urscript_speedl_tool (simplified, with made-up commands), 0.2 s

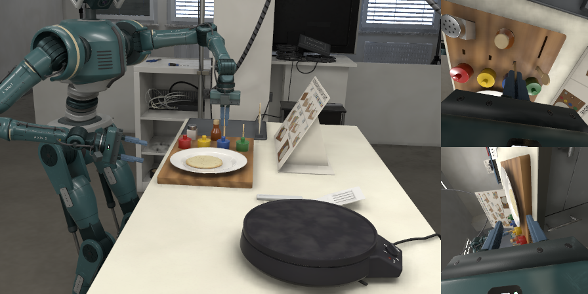R -247 511 1529, 96 24 13, -23 97 -3, 50. L 28 475 1789, 0 100 0, 100 0 -8, 3. Base. Camera 1432, 1 30 95, 100 -3 0

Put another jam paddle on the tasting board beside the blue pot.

right: speedl(in_tool([0.000, 0.000, 0.000, 0.00, 0.00, 0.00]), a=5)
right: rq_move(139)
left: speedl(in_tool([0.000, 0.000, 0.020, 0.00, 0.00, 0.00]), a=5)
left: rq_move(254)
set_base([0.000, 0.000, 0.00])
